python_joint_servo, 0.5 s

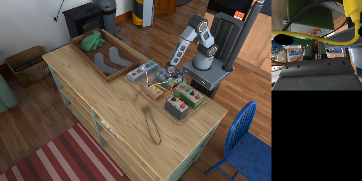R joints 10 29 126 30 62 -162, 332 37 116, -42 52 -75, -78 -63 0, 13. Torso joints 571. Base. Camera 1293 562 1171, -45 -50 -74, -75 66 1
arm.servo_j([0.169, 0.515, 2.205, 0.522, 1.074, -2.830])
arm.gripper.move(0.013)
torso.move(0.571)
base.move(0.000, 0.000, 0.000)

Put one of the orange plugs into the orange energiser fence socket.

arm.servo_j([0.167, 0.557, 2.197, 0.532, 1.045, -2.848])
arm.gripper.move(0.000)
